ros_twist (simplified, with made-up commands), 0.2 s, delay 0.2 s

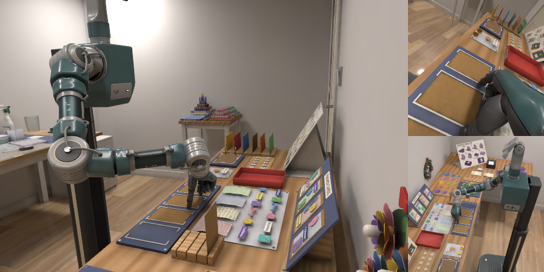R 420 -83 18, -20 2 -98, 5 100 1, 59, tips 15 -4 124, 15 97 125, 7 43 74, -10 40 66, -22 40 58. Base. Camera 740 -919 420, -31 93 -21, 95 31 -4

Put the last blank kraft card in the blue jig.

twist: {linear: {x: 0.002, y: -0.011, z: 0.088}, angular: {x: -0.02, y: -0.05, z: 0.00}}
gripper: {position: 0.063}
thumb: {thumb_x: 0.000, thumb_y: 0.000, thumb_z: 0.000}
index: {index_x: 0.000, index_y: 0.000, index_z: 0.000}
middle: {middle_x: 0.000, middle_y: 0.000, middle_z: 0.000}
ring: {ring_x: 0.000, ring_y: 0.000, ring_z: 0.000}
little: {little_x: 0.000, little_y: 0.000, little_z: 0.000}
cmd_vel: {linear: {x: 0.000, y: 0.000}, angular: {z: 0.00}}
